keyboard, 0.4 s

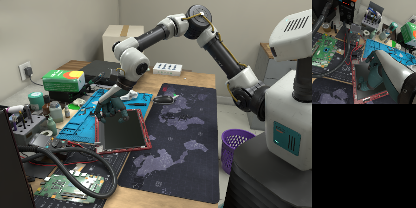R -133 454 693, 13 95 -29, -91 23 34, 33, tips 16 14 110, 15 80 111, 6 43 74, -10 40 66, -22 39 60. Camera 560, 1 47 88, 100 -3 0

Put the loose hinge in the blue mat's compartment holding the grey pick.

> a35 f32 s7 i5 q15 l1
